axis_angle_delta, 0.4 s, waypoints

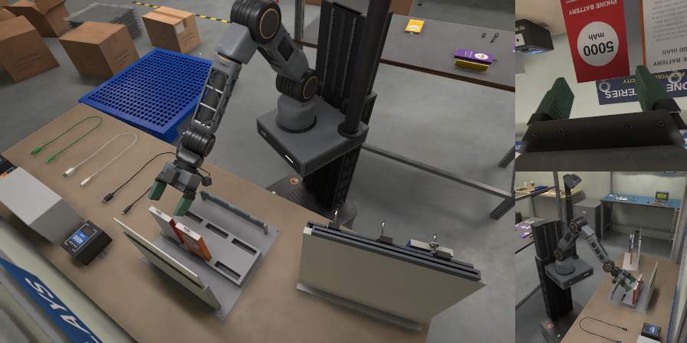R 617 161 169, 79 34 -51, -40 92 0, 86. Base. Camera 596 670 786, -29 -57 -77, -84 53 -7

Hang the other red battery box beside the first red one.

position: 2.5 1.1 -1.1; rotation: -0.39 0.54 0.74 0.6
